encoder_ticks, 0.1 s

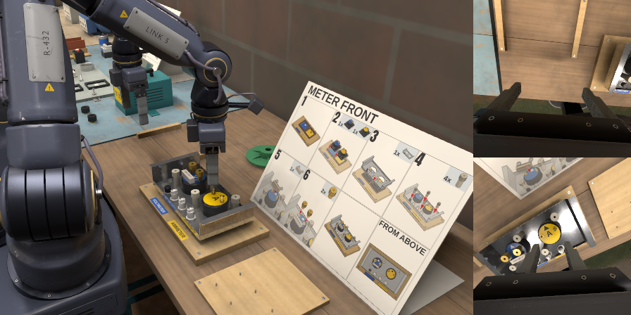R joints -75 48 -71 115 32 54 14, 373 -95 132, 0 0 -100, -42 -91 0, 44. L joints -16 6 -14 124 -24 53 17, 335 238 151, 0 0 -100, 1 -100 0, 110. Torso joints 472. Base. Camera 15 -777 595, 45 74 -49, 85 -52 0
1191,2595,1236,3360,2408,2664,2212,44,1865,2115,1885,3460,1779,2650,2243,110,472,0,0,2048

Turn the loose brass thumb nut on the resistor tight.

1208,2561,1152,3405,2392,2658,2218,77,1865,2114,1885,3461,1778,2650,2244,110,471,0,0,2048
